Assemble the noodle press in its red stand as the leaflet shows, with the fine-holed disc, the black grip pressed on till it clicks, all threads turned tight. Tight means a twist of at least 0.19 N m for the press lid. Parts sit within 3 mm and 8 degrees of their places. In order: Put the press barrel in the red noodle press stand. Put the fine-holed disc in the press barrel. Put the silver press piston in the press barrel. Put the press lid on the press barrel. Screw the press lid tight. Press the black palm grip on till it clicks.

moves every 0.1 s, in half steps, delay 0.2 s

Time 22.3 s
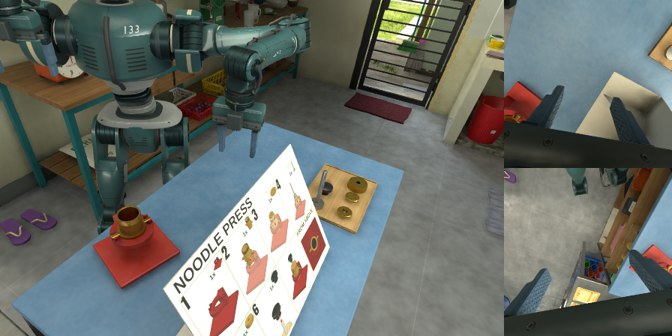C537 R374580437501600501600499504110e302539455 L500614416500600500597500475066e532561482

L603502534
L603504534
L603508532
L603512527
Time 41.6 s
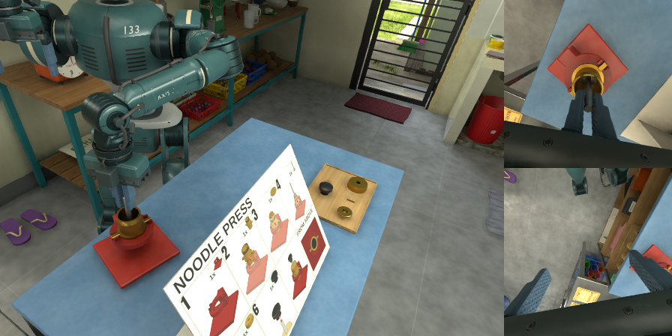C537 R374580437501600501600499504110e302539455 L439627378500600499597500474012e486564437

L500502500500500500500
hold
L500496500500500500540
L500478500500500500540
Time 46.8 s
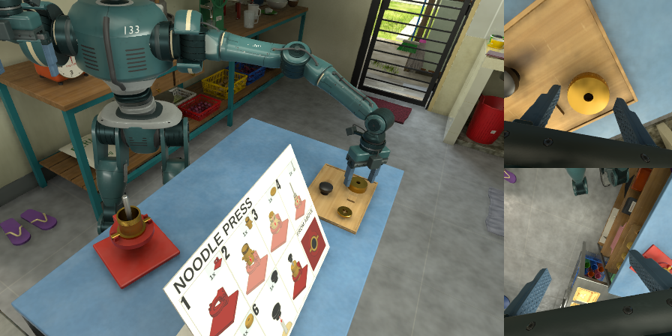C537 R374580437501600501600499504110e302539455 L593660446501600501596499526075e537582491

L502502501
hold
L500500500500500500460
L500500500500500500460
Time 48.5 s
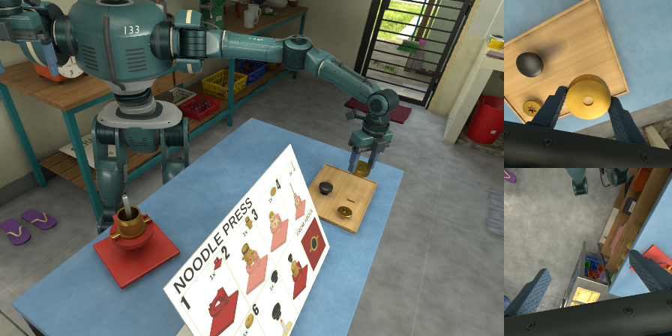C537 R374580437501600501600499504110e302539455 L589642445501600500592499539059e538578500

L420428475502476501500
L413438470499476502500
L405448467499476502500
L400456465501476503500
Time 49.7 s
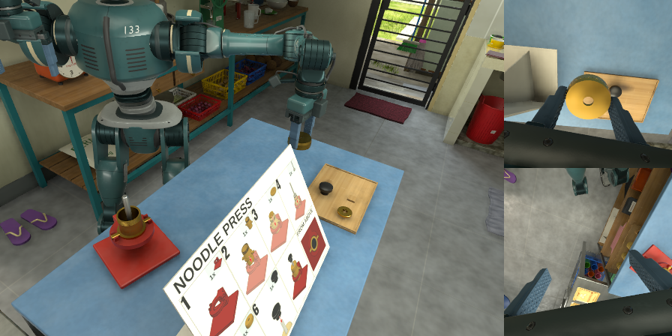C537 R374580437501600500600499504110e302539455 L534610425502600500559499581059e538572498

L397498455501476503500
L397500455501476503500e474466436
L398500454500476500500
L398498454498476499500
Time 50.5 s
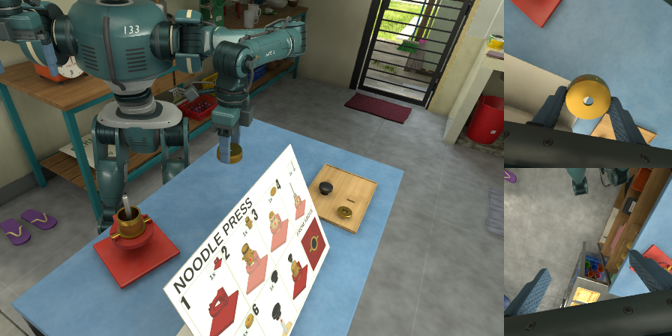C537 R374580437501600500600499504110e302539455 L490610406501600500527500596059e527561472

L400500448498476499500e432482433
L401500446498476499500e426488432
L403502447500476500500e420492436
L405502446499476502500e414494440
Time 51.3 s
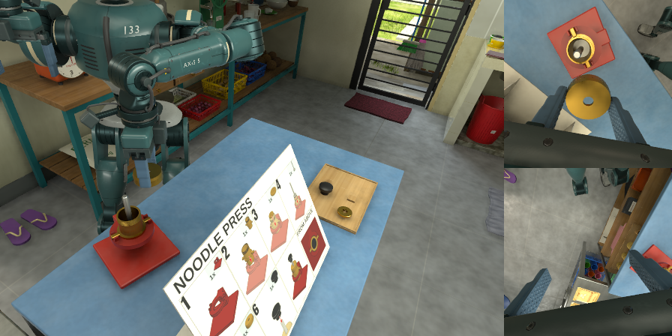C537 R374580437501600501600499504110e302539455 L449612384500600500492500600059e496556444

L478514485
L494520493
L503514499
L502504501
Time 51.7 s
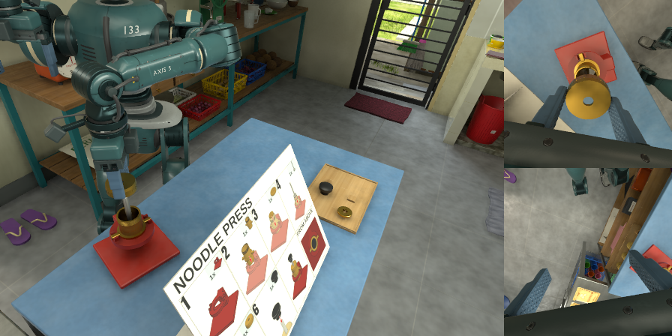C537 R374580437501600500600499504110e302539455 L439614378501600500483500598059e484558438

hold
hold
L503510499500490500500
L504522500500480500500
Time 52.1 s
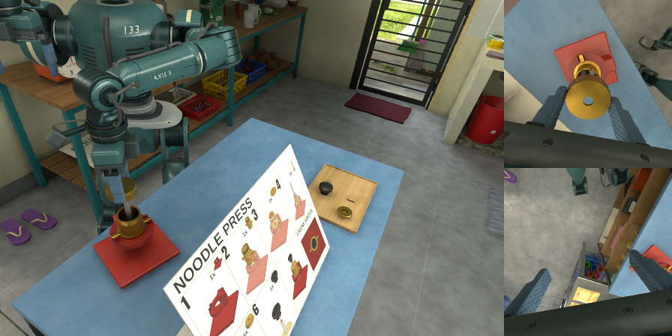C537 R374580437501600501600499504110e302539455 L439616378501600500483500599059e485559438

L504530500500476500500
L502530501498478499500
L500532500498478499500e501506498
L500536500500478500500e499508497
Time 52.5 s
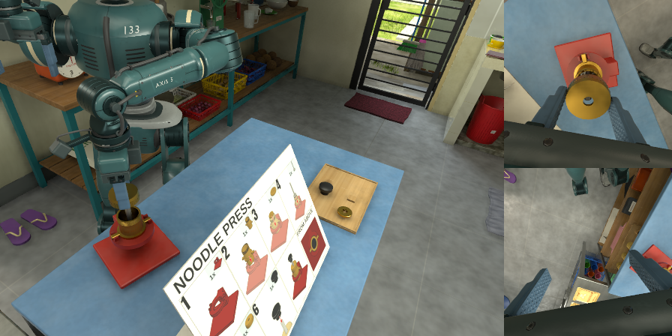C537 R374580437501600501600499504110e302539455 L439621378501600500470500595059e485561438

L498536499499478502500e501510498
L500534500499478502500
L500524500500478500500
L500518500500478500500
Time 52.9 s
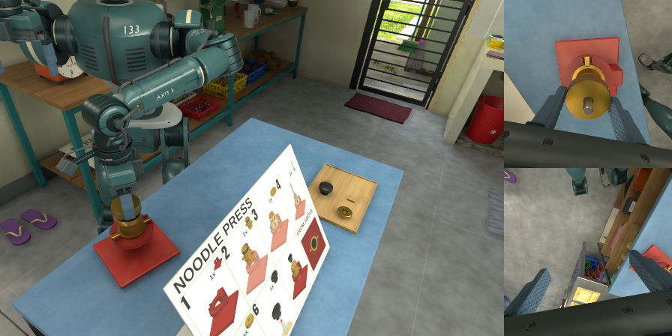C537 R374580437501600501600499504110e302539455 L439629378500600499455501589059e485563437

L500514500500486500500
L500514500
L500508500
hold
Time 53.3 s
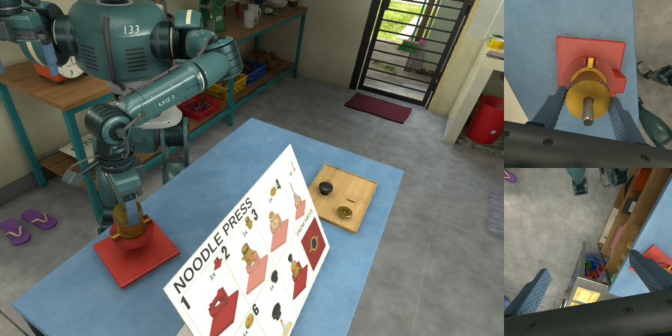C537 R374580437501600501600499504110e302539455 L439633378500600500444501583059e485565437

hold
L500504500498546499500
L500504500498592499500
L500504500501614498500e499510497
L498504499501616498500
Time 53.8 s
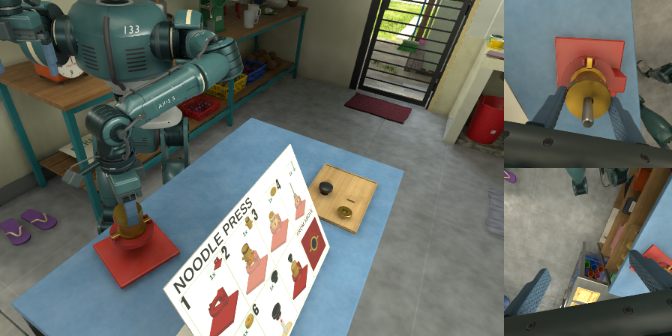C537 R374580437501600500600499504110e302539455 L439633378500600500454500589059e486566437

L500504500498616499500e501504498
L500504500500616500500
L499504502500616500500
L499504502500616500500e503508499
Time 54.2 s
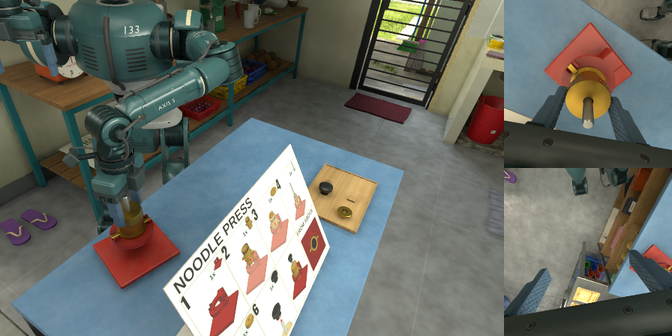C537 R374580437501600501600499504110e302539455 L439633378501600500534500594059e486567437

L499504502500616500500
L501504503500616500500
L501504503501616498500e504508501
L501504503501616498500
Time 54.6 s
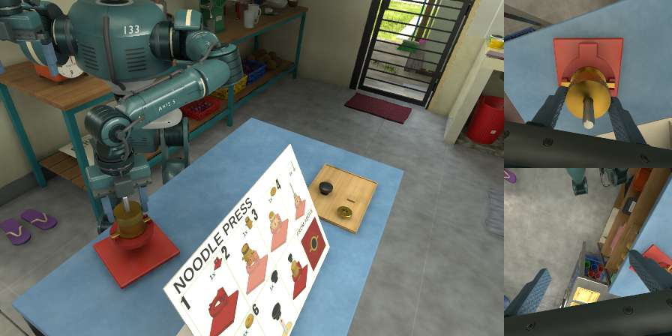C537 R374580437501600500600499504110e302539455 L439633378500600499592500539059e486569436

L501504503501616498500
L503504503501616498500e499504497
L503504503501614498500
L504504501501614496500
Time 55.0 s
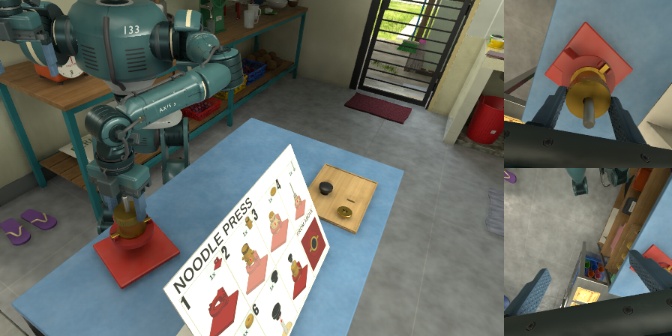C537 R374580437501600501600499504110e302539455 L439633378500600499591500458059e487571436

L504504501500616496500e500504500
L504504501499614497500
L504504500499616497500
L504504500499616497500e504506501
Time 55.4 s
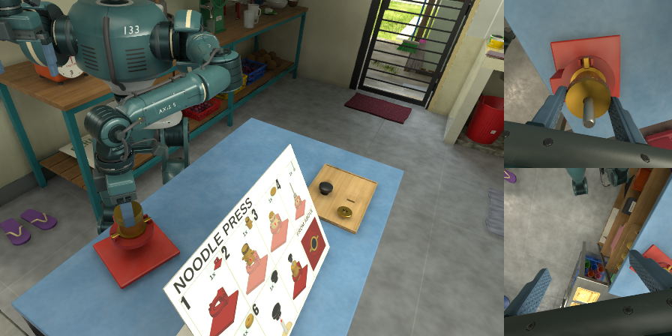C537 R374580437501600500600499504110e302539455 L439633378500600500530500405059e487572436

L504504500498616499500
L504504500498614499500e503502499
L503504497498614499500
L503504497498614499500
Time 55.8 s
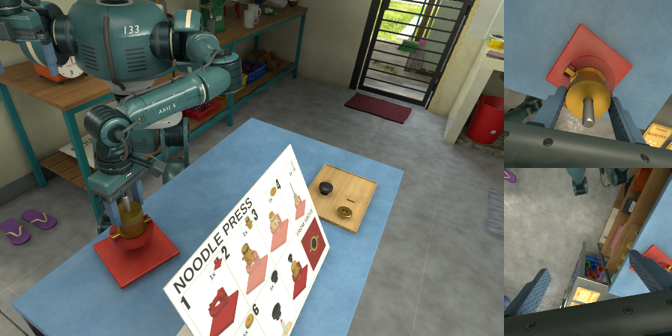C537 R374580437501600500600499504110e302539455 L439633378500600500450500414059e487573436

L503504497500616500500e502504501
L503504497500616500500
L503504497498614499500
L501504496498606499500e502502501
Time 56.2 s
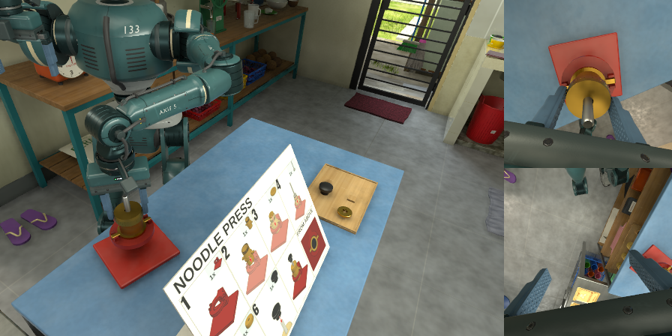C537 R374580437501600500600499504110e302539455 L439633378500600500402500479059e487574436

L501504496500570500500
hold
hold
hold
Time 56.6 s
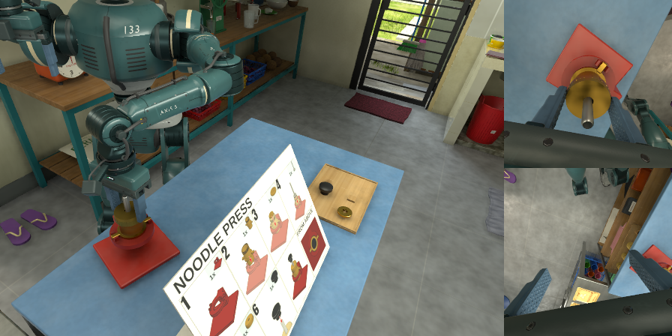C537 R374580437501600500600499504110e302539455 L439633378500600500411500546059e488574436

L501500498
hold
hold
hold
L500500500
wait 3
L500500500500500500516
hold
hold
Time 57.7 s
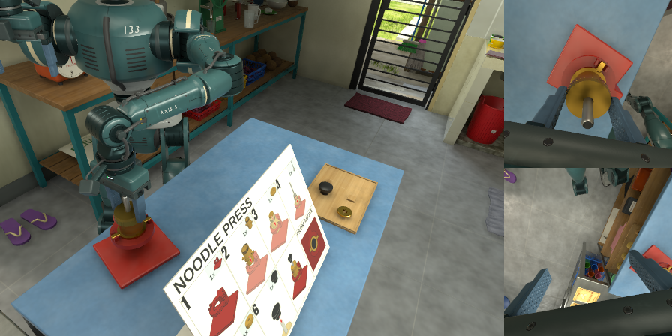C537 R374580437501600500600499504110e302539455 L439633378500600500412500548059e488574436

hold
L500500500500490500500
L501502498500450500500
L501504498500410500500
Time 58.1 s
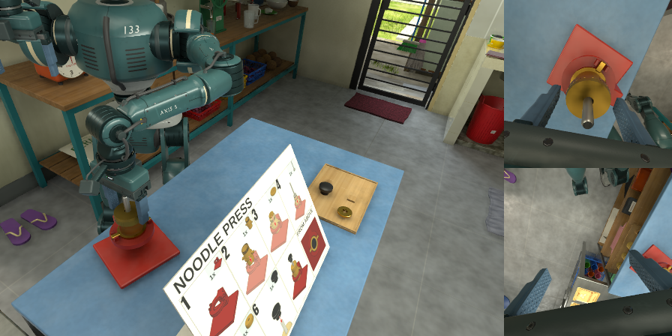C537 R374580437501600500600499504110e302539455 L439633378500600500412500548075e488574436

L501504498500392500500e496494499
L500502500500390500500
L500500500498388499500
L500500500498388499500
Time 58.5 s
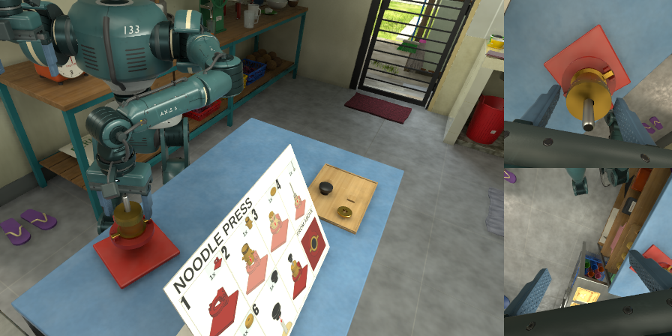C537 R374580437501600501600499504110e302539455 L439634378500600500401500486075e487574436

L500500500500388500500e496492499
L500500500499388502500
L500498500499388502500
L500500500500388500500
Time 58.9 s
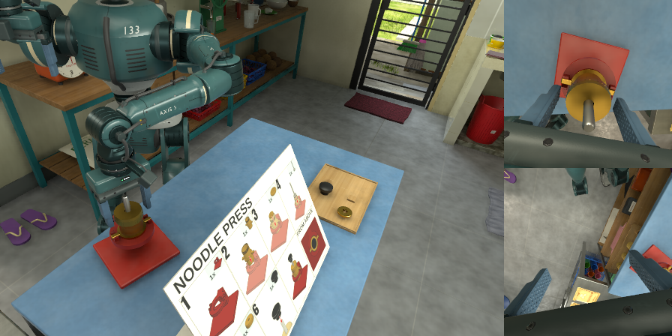C537 R374580437501600500600499504110e302539455 L439634378501600500434500425075e487573436

L500500500500388500500e496494499
L500500500500388500500
L500500500499390502500
L500500500499388502500e500496500
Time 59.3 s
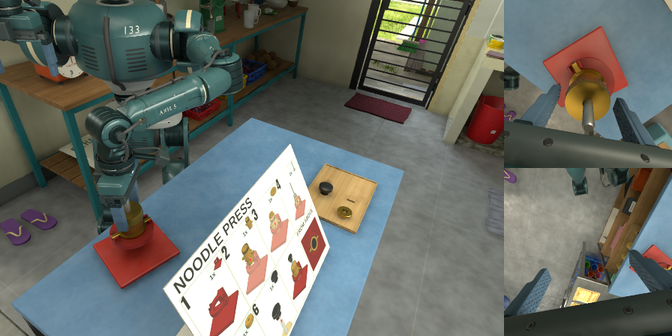C537 R374580437501600501600499504110e302539455 L439634378501600499510499401075e487573436

L500500500500388500500
L500500500500388500500e494490498
L500500500499388502500
L500500500499388502500
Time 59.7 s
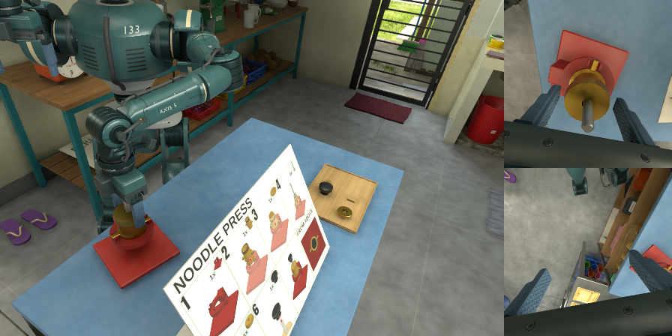C537 R374580437501600501600499504110e302539455 L439634378501600499579499439075e487572436

L500500500500388500500e497492501
L500500500500388500500
L500498500499388502500
L500500500499400502500
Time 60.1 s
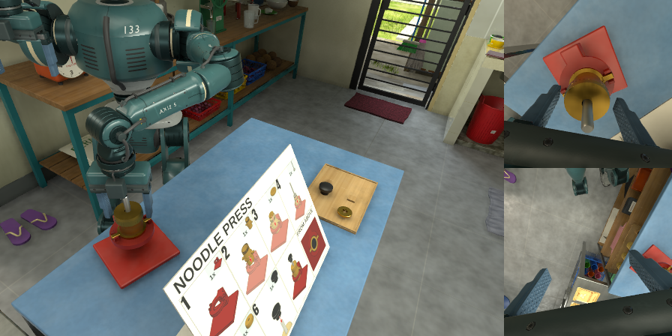C537 R374580437501600501600499504110e302539455 L439634378501600499599499516075e487570436

L500500500500438500500
hold
hold
L500500500500500500460
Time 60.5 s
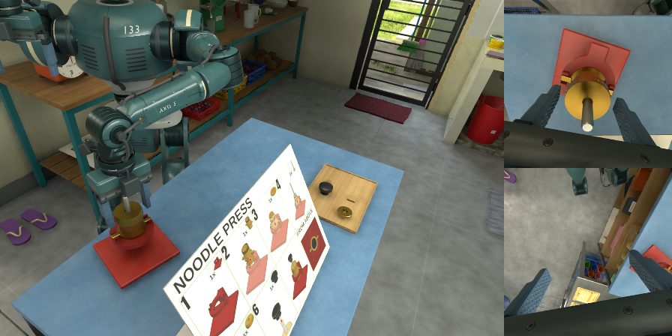C537 R374580437501600501600499504110e302539455 L439634378501600499567500574075e487570436

L500500500500500500460
L500500500500500500460
L500500500500502500460
L500500500500502500490
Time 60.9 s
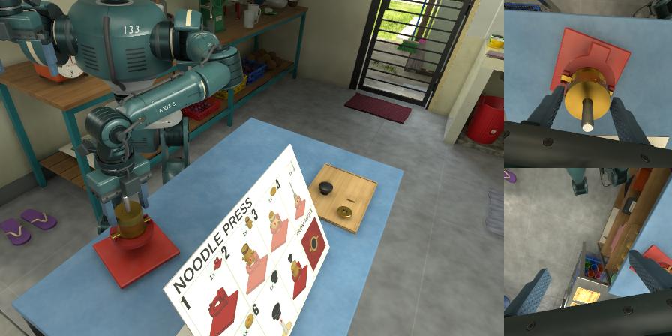C537 R374580437501600500600499504110e302539455 L439634378501600499566500575061e487570436

L500500500500500500490
L500502500500510500490e499492502
L500502500500550500500
L500502500500590500500
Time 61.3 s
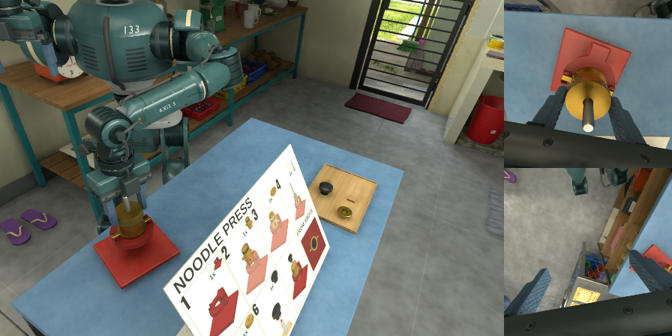C537 R374580437501600500600499504110e302539455 L439634378501600499566500575059e487570436

L500502500500608500500
L500502500500612500500e499504497
L502502501501612498500
L502502501501614498500
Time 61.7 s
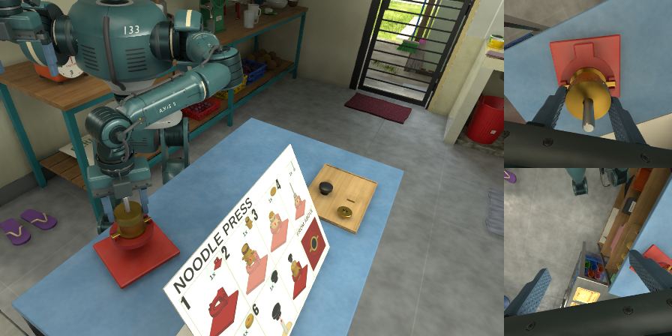C537 R374580437501600501600499504110e302539455 L439634378500600499598500520059e487571436

L502502501501612498500e502506501
L502502501501614498500
L502502501501612498500
L502502501501612498500e498502499
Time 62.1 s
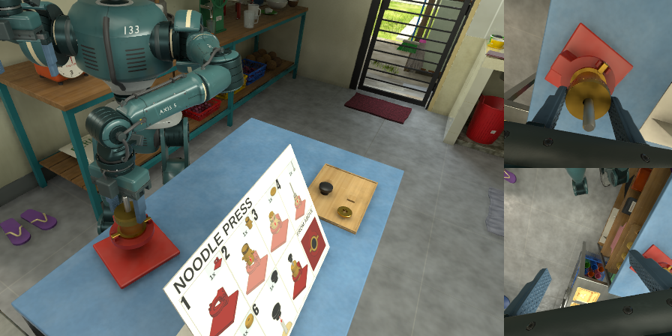C537 R374580437501600501600499504110e302539455 L439634378500600499587500450059e487572436

L502502501499612497500
L503502499499614497500
L503502499499614497500e500500500
L503502499498612499500
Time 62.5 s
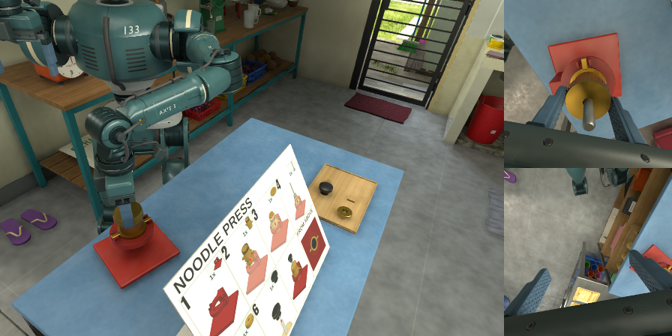C537 R374580437501600500600499504110e302539455 L439634378500600500523500403059e487573436

L503502499500612500500
L503502499500612500500
L503502499498612499500e504500501
L503502497498614499500
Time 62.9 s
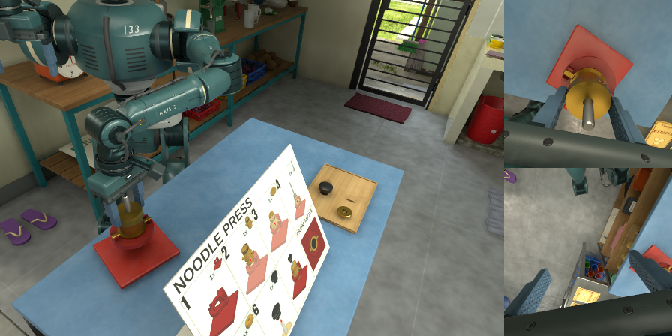C537 R374580437501600500600499504110e302539455 L439634378500600500436500423059e487574436

L503502497500614500500
L503502497500612500500e502504501
L501502496500612500500
L501502496498602499500
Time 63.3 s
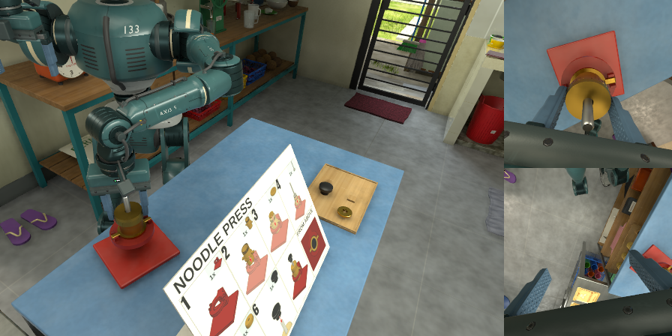C537 R374580437501600500600499504110e302539455 L439634378500600500400500495059e487575436

L501502498498562499500
L501502498500522500500
hold
hold
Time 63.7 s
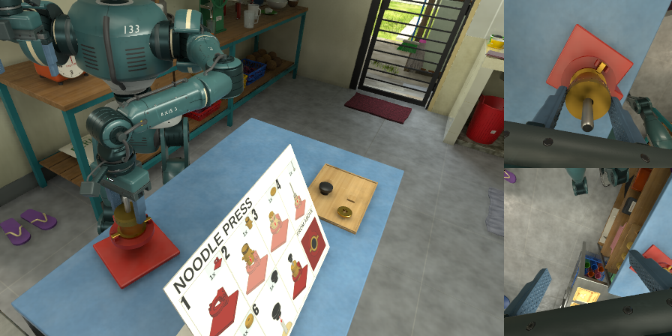C537 R374580437501600500600499504110e302539455 L439634378500600500413500549059e488576436

L501502498498500499516
hold
hold
hold
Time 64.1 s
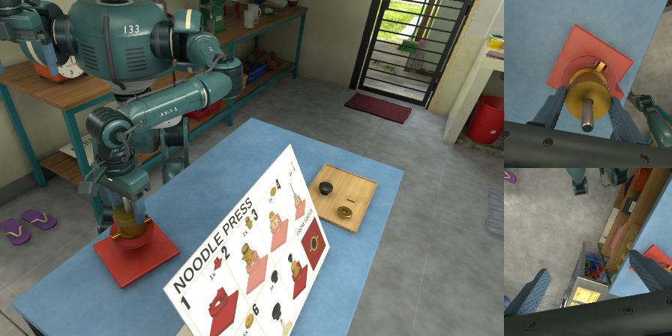C537 R374580437501600500600499504110e302539455 L439634378500600499414501551062e488576436

L498498499500488500500e496494499
L498498499500450500500
L500500500500410500500e496490499
L500500500500390500500
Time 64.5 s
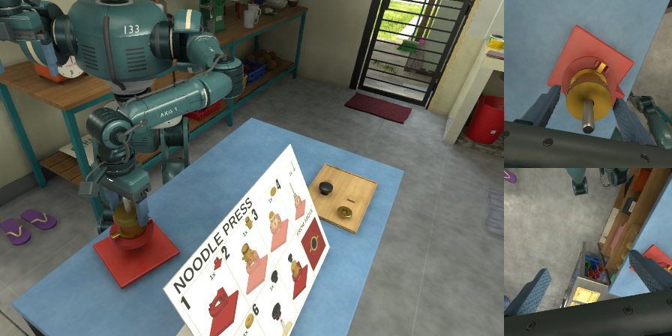C537 R374580437501600500600499504110e302539455 L439634378501600499413501549075e488575436

L500500500499388502500
L500500500499388502500
L500500500500386500500e501494503
L500500500500386500500
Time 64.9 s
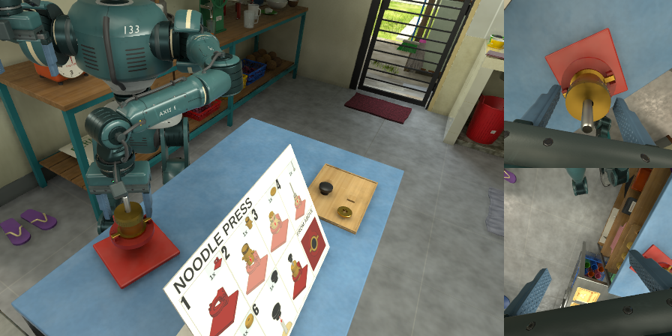C537 R374580437501600500600499504110e302539455 L439634378501600499402501479075e487574436

L500500500500388500500
L500500500500388500500e499494502
L500500500500388500500
L500498500500388500500
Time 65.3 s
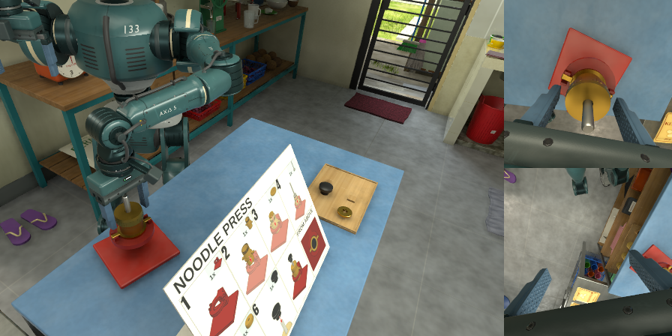C537 R374580437501600500600499504110e302539455 L439634378501600499449500414075e487574436

L500500500499388502500e502496501
L500502500499388502500
L500500500500386500500
L500500500500386500500e496494499
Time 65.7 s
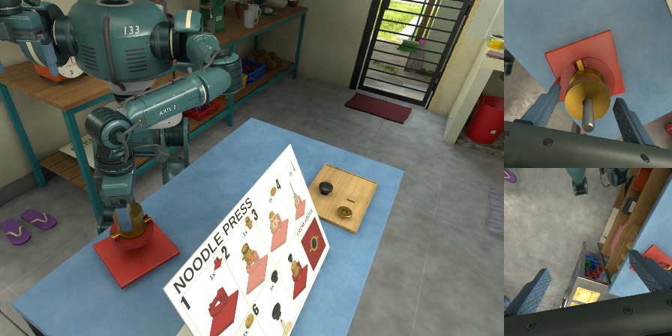C537 R374580437501600500600499504110e302539455 L439634378501600500528499404075e487573436

L500500500500388500500
L500500500499388502500
L500500500499388502500e500494500
L500500500500388500500
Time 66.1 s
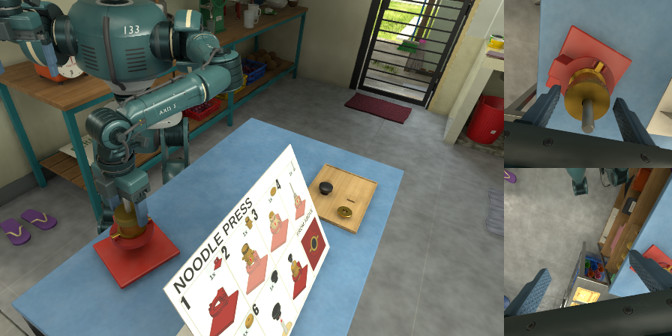C537 R374580437501600501600499504110e302539455 L439634378501600500590499456075e487572436

L500498500500388500500
L500500500500388500500e499492502
L500500500500398500500
L500500500500438500500
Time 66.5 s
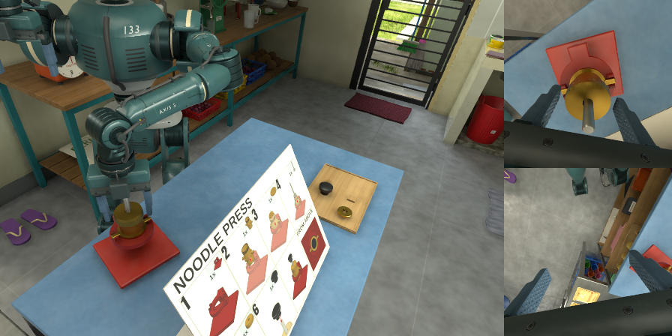C537 R374580437501600501600499504110e302539455 L439634378501600499594500535075e487571436

L500500500500478500500
hold
L500500500500500500460
L500500500500500500460
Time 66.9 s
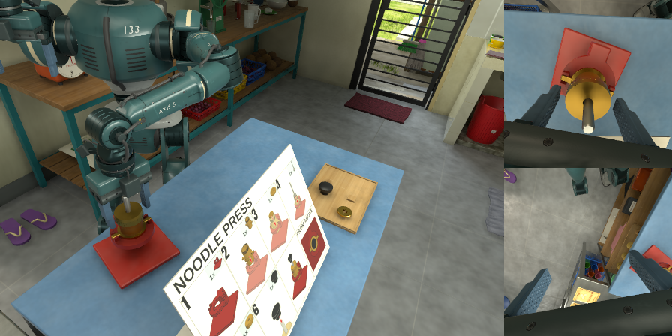C537 R374580437501600501600499504110e302539455 L439634378501600500566500575075e486570436

L500500500500500500460
L500500500500500500460
L500500500500500500490
L500500500500500500490
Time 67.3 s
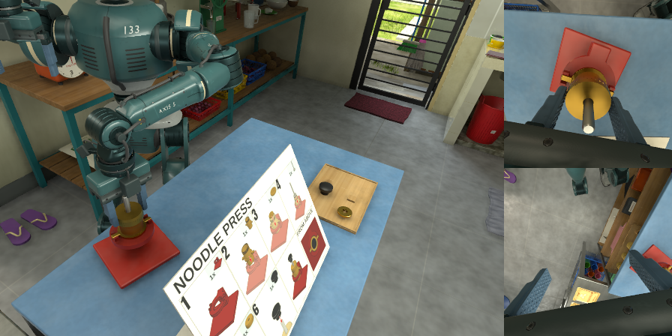C537 R374580437501600500600499504110e302539455 L439634378501600500566500575059e486570436

L500500500500510500490
L500500500500550500500
L500500500500590500500e502502501
L500500500500610500500
L500500500500612500500
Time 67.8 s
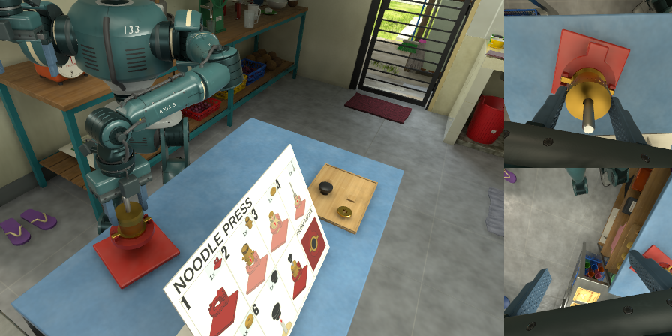C537 R374580437501600501600499504110e302539455 L439634378501600500576500565059e487570436

L500500500500612500500e502502501
L502502501500614500500
L502502501501612498500
L502502501501612498500e500504500
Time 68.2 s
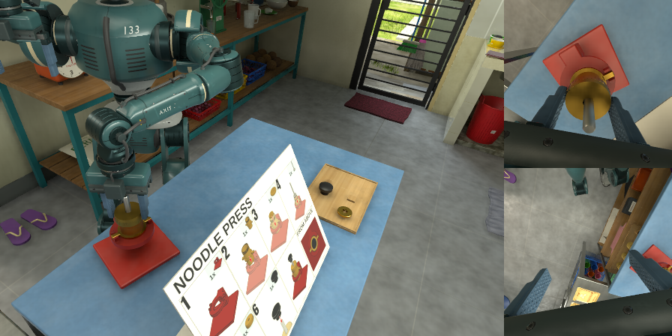C537 R374580437501600501600499504110e302539455 L439634378500600499599500490059e487571436

L502502501501614498500
L502502501501614498500
L503502499501612498500e498502499
L503502499501612498500
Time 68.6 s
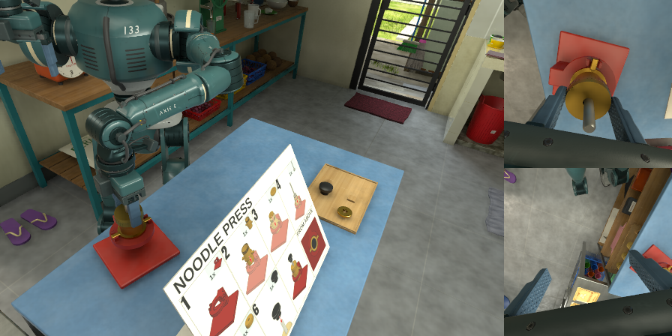C537 R374580437501600501600499504110e302539455 L439634378500600500560500420059e487572436

L503502499499612497500
L503502499500612500500e502502501
L503502499500612500500
L503502497500614500500
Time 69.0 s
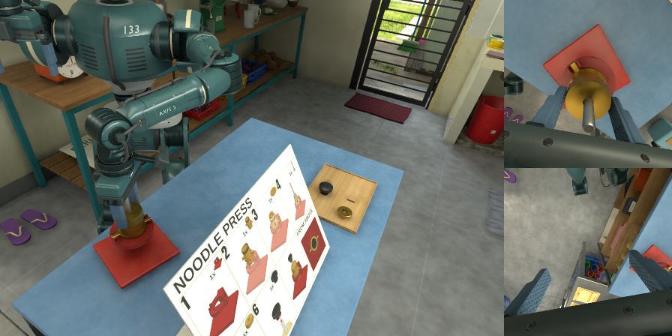C537 R374580437501600500600499504110e302539455 L439634378500600500482500402059e487574436

L503502497499614497500
L503502497499612497500e500502500
L503502497500612500500
L501502496501612498500e499498502
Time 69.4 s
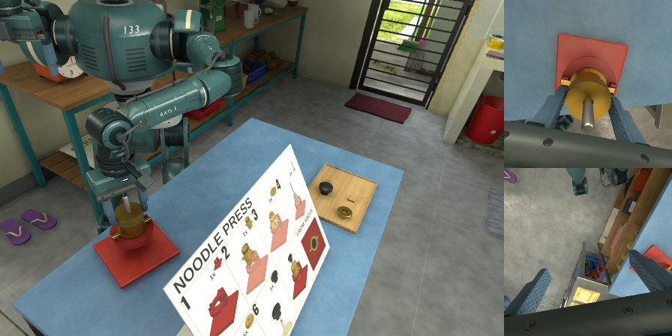C537 R374580437501600500600499504110e302539455 L439635378500600500416500446059e487575436

L501502496499612497500
L501502496498604499500
L501502496498564499500
hold
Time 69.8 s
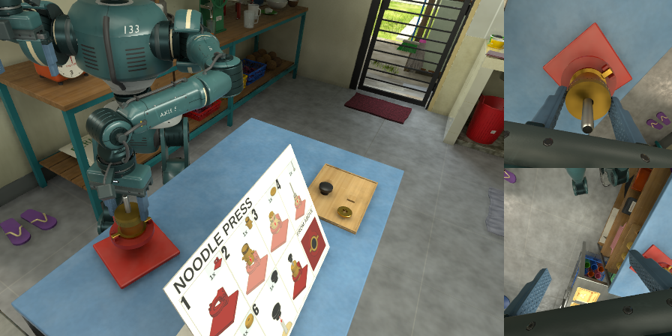C537 R374580437501600500600499504110e302539455 L439635378500600500403500525059e487575436

hold
L500500500500500500500
hold
hold
hold
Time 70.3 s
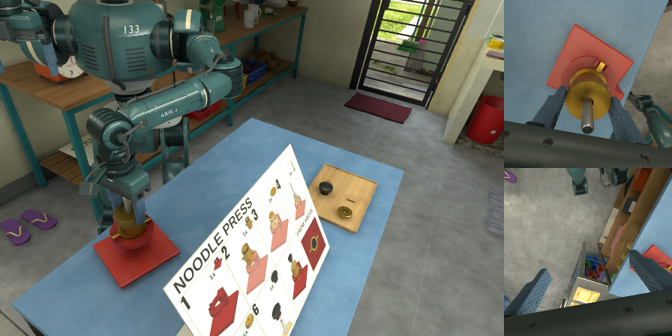C537 R374580437501600500600499504110e302539455 L439635378500600500414500551059e488576436

hold
L500500500500500500516
hold
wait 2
L501500498498480499500
